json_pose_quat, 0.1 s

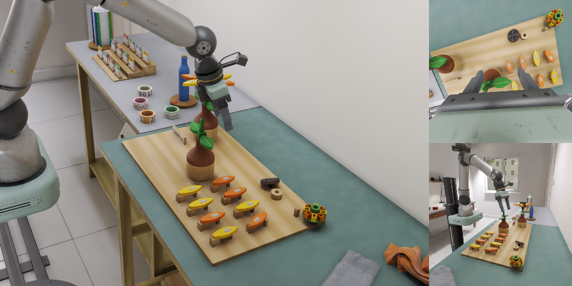R 548 -210 216, 30 -6 -95, -20 -98 0, 76. Base. Camera -49 -1157 816, 44 73 -52, 87 -49 5
{"arm": {"position": [0.548, -0.210, 0.216], "rotation": [0.015, 0.983, -0.097, 0.156], "gripper": 0.076}, "base": [0.000, 0.000, 0.000]}

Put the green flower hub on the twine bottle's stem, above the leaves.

{"arm": {"position": [0.579, -0.254, 0.205], "rotation": [0.027, 0.972, -0.141, 0.187]}}
